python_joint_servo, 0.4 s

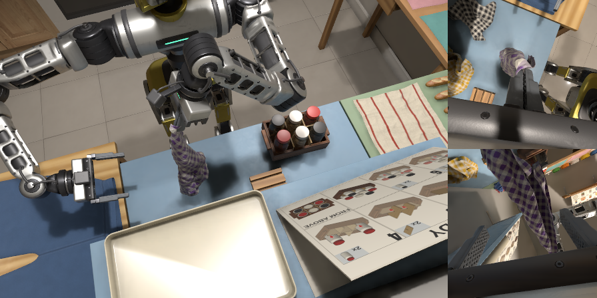R joints 105 81 -124 100 -10 66 -94, 387 -251 1088, 5 96 -27, -98 10 18, 103. L joints 85 2 -42 96 86 -115 7, 373 -54 1249, 5 -39 -92, -99 -13 0, 2. Torso joints 484. Base. Camera 713 -22 1849, -38 7 -92, 28 96 -4
right.servo_j([1.831, 1.420, -2.170, 1.737, -0.173, 1.146, -1.648])
right.gripper.move(0.103)
left.servo_j([1.487, 0.039, -0.736, 1.681, 1.495, -2.010, 0.116])
left.gripper.move(0.002)
torso.move(0.484)
base.move(0.000, 0.000, 0.000)

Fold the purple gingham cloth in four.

right.servo_j([1.648, 1.319, -2.172, 1.637, 0.043, 1.225, -2.049])
right.gripper.move(0.108)
left.servo_j([1.661, 0.089, -0.803, 1.513, 1.658, -2.016, -0.051])
left.gripper.move(0.000)
torso.move(0.485)
